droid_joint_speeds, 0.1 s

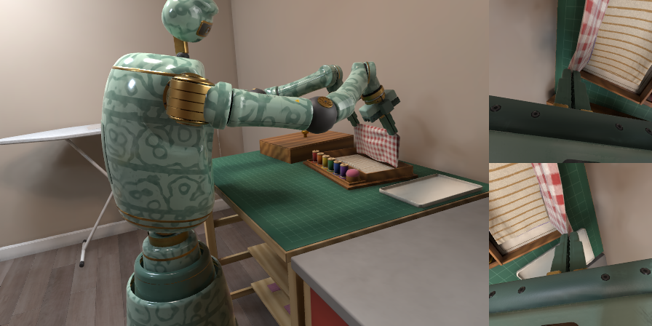R joints 87 5 -52 56 68 -105 -19, 739 -98 935, 49 -3 -87, 87 -1 49, 2. L joints 88 11 -55 58 73 -101 -24, 743 122 933, 49 -1 -87, -87 2 -49, 2. Torso joints 229. Base. Camera 24 -1026 1164, 22 94 -26, 96 -25 -8

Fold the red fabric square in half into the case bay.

[-0.06, -0.03, -0.02, -0.06, -0.03, 0.08, -0.07, 0.99, -0.09, 0.06, 0.00, 0.09, 0.01, -0.01, 0.02, 1.00, 0.000, 0.000, 0.000, 0.00]
